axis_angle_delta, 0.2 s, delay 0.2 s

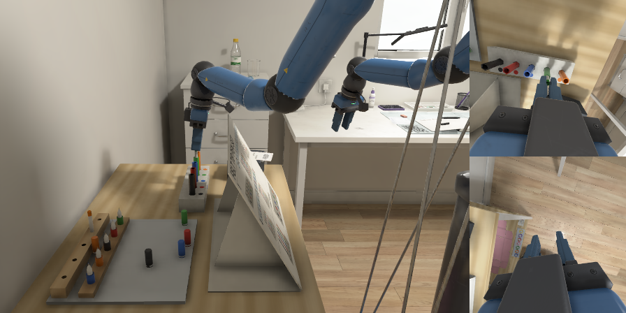R 657 81 952, 30 9 -95, 43 -90 5, 34. L 470 576 940, -1 14 -99, 100 0 -1, 8. Base. Camera -696 461 1345, 94 0 -35, 0 -100 1

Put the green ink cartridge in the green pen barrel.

right position: 0.0 0.0 0.0
left position: 0.0 0.0 -2.2; rotation: 0.41 -0.91 -0.05 0.2; gripper: 2.8
base: 0.0 0.0 0.0
